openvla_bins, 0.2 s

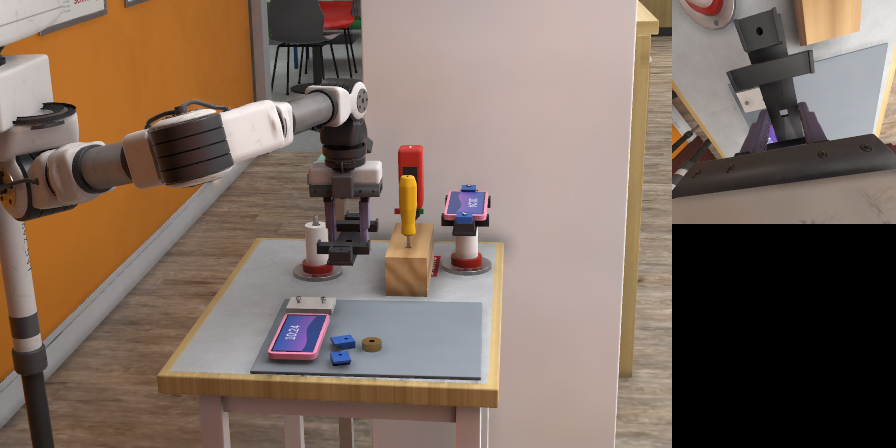R 20 21 1700, 5 95 30, 99 0 -16, 40. Base. Camera 665, -3 -95 -30

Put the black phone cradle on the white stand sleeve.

109 104 163 128 128 128 69 128 128 128
